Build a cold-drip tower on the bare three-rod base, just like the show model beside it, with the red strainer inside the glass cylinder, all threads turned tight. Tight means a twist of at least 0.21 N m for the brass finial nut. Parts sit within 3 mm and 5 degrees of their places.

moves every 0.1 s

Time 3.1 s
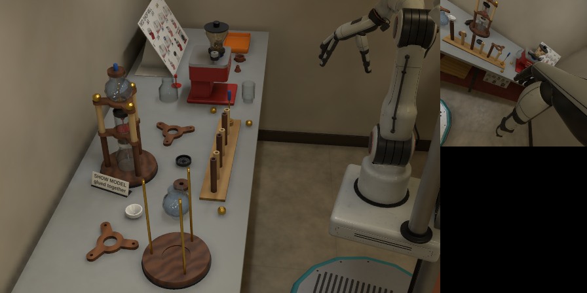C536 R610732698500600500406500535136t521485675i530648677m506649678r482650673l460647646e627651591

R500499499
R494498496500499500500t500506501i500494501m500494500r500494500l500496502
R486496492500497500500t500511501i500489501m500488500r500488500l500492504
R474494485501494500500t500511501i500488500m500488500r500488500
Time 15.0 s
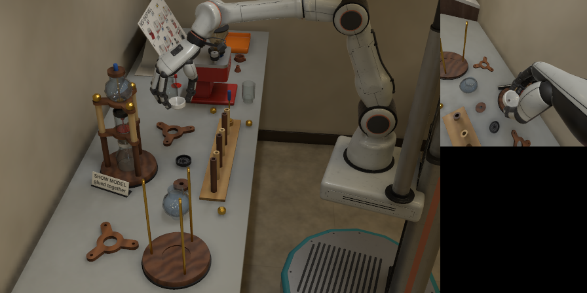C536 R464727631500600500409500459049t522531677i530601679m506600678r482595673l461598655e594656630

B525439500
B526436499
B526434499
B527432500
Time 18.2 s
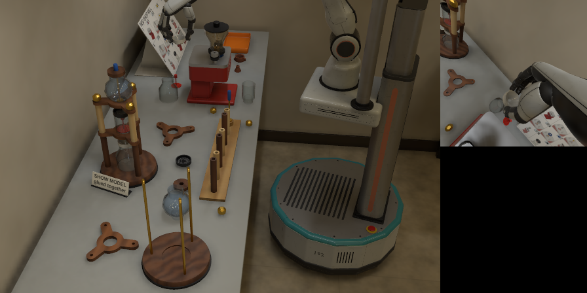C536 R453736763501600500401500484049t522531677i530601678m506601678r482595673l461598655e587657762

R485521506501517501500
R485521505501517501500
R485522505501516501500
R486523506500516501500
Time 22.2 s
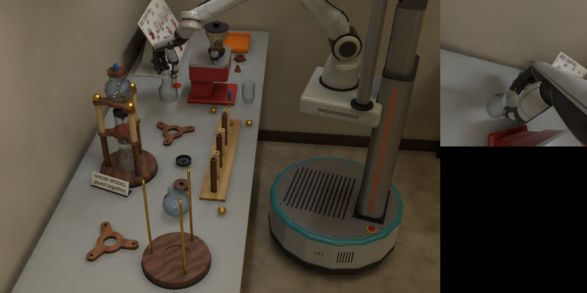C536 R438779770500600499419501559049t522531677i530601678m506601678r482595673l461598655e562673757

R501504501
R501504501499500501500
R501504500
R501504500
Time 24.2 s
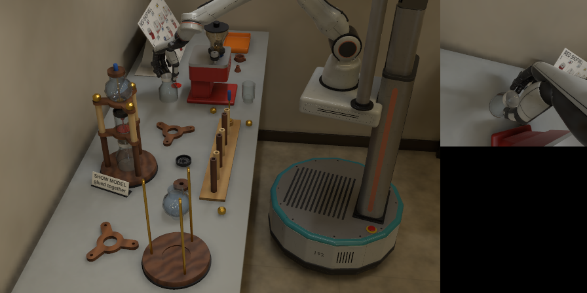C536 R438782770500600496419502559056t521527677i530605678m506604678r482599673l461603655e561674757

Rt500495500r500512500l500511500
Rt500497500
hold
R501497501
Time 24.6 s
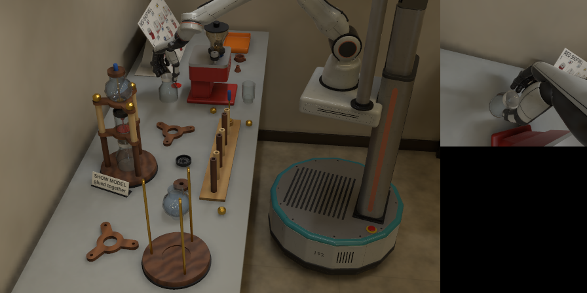C536 R438782770500600496419502559064t521523677i530609678m506609678r482610673l461612655e561674757

R501489501
R501480500t500499500i500502500m500502500r500502500l500502500
R501473500498497501500t500493500i500507500m500508500r500507500l501507500
R501472501496494502500t500491500i500509500m500510500r500509500l501509500
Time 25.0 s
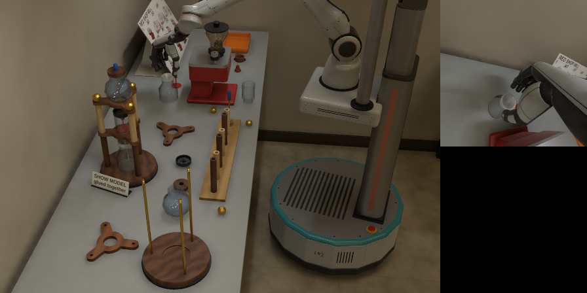C536 R438774769499600495417502556074t521519677i530614678m506614678r482615673l461618655e564672758

R502476502494490504500i500507500r500507500l500507500
R502480502493488505500
R501485502492489504500
R500489502492490504500
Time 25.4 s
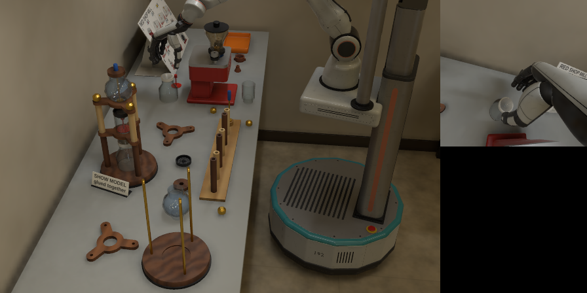C536 R438767769495599486410502544083t521514677i530619678m506619678r482620673l461623655e569668762

R500492503492491504500
R501493504491493504500
R502495504490494504500
R502496504490494504500
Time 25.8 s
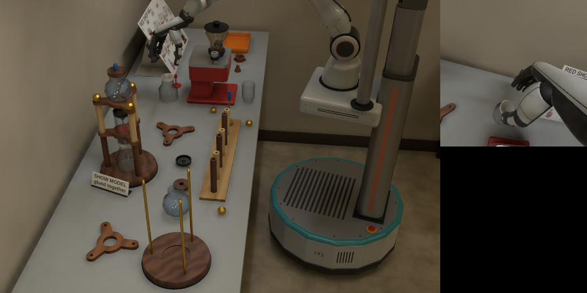C536 R437764769492596472405501531083t521514677i530619678m506619678r482620673l461623655e571667766

R501497504489494504500
R501498504488495504500
R501499505486495504500
R501499506484495504500
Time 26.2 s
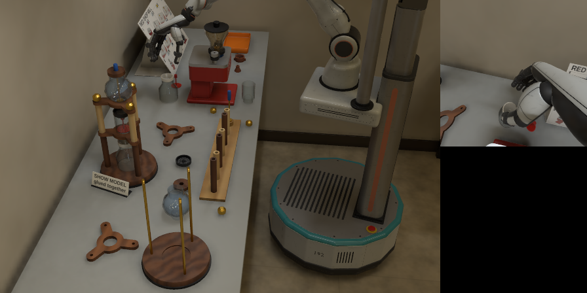C536 R437762770491589455402501522083t521514677i530619678m506619678r482620673l461623655e569669771

R501500507482495504500
R501501506481495504500
R502502506480495504500
R502503506480495504500
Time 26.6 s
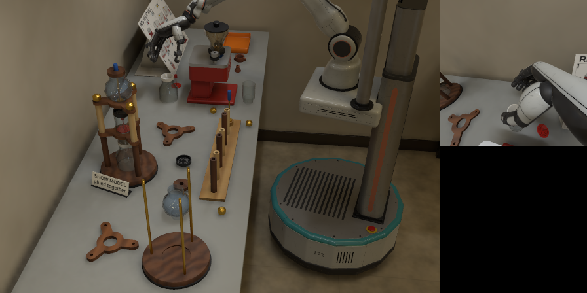C536 R437762771491573432401500514083t521514677i530619678m506619678r482620673l461623655e565675779

R501503507481496503500
R501504506480495503500
R501506504481494502500
R501509504481493501500
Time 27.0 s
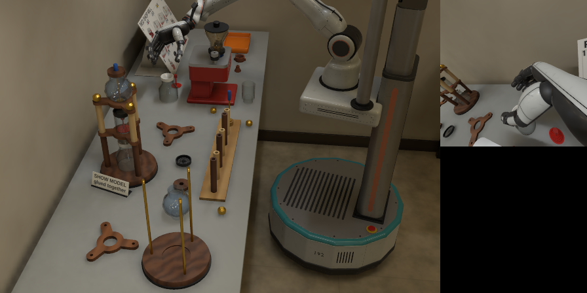C536 R437763773496552415400500505083t521514677i530619678m506619678r482620673l461623655e558686788

R500512503483492501500
R500517503485492500500
R500519501489494500500
R501519500493496500500
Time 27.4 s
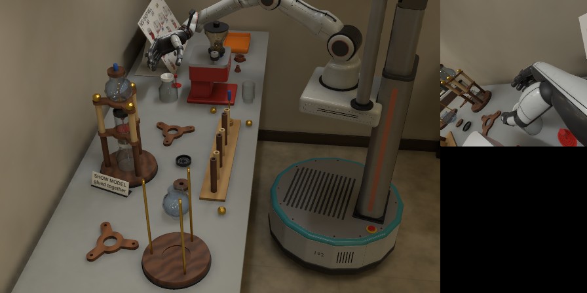C536 R437768773505537407400499495083t521514677i530619678m506619678r482620673l461623655e550704795

R501511500
R501504500498500500500
hold
hold
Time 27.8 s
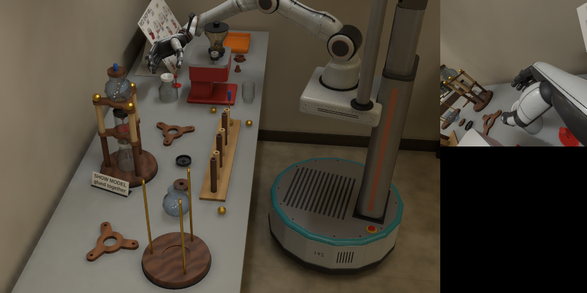C536 R437771773506533406400499493083t521514677i530619678m506619678r482620673l461623655e548708796

hold
hold
hold
R501499499
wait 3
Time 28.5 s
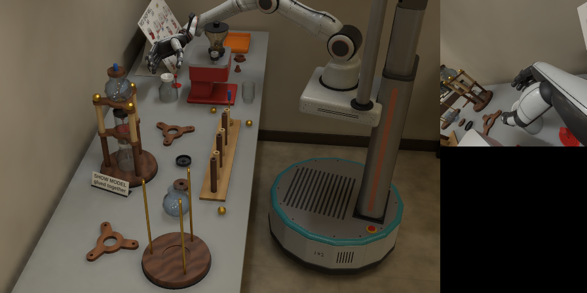C536 R437771773506533406400499493083t521514677i530619678m506619678r482620673l461623655e548708796

R502507500
R502516500501500500500
R502522500
R501522500
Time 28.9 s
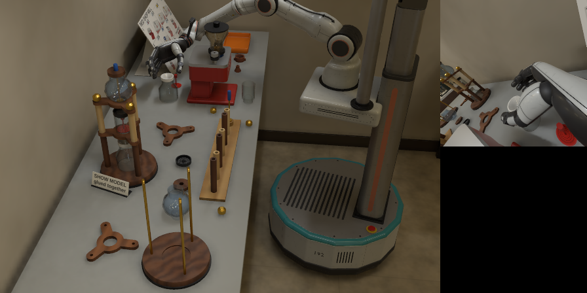C536 R437779773506534406400499493083t521514677i530619678m506619678r482620673l461623655e547711796

R501522500
R501521500
R501518500
R501515500
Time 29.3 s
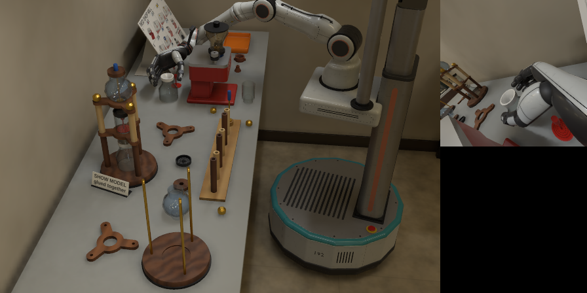C536 R437788773507534406400499493083t521514677i530619678m506619678r482620673l461623655e546718797

R501508500
hold
hold
Rt500505500i500497500m500497500r500497500l500498500
